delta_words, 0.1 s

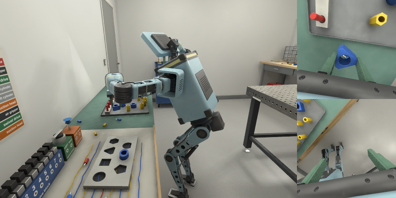R 176 197 1631, 0 100 0, 49 0 87, 110. L -252 428 1102, -1 100 1, 100 1 -2, 50. Base. Camera 528, -1 33 94, 100 4 0

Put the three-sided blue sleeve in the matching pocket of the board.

R right 0 L right 7 near 73 ccw 10 close 9 B500500500
